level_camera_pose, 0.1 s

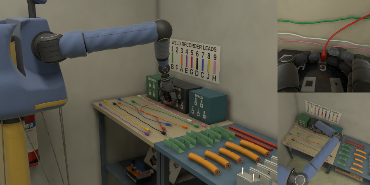R 200 700 2277, 15 98 16, -55 -5 83, 22, tips 0 -23 160, 15 22 160, -15 22 160. Base. Camera 739, 0 26 97, 100 2 0
R550675819515598516445495583022t500500500i500500500m500500500 B500500500

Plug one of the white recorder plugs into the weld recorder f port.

R546672817515598516445495583024t500499499i500501500m500501501
